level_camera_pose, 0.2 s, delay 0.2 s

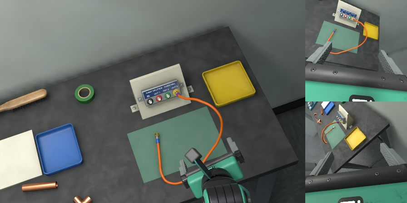R 316 1115 928, -78 61 -14, 12 37 92, 110. L 10 1090 467, -13 63 77, 92 -21 33, 110. Camera 1385, -9 87 49, 99 11 0
R579779482422561486512537592110 L503773367487563577592479533110

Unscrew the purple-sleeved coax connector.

L503773369486564575593482533099
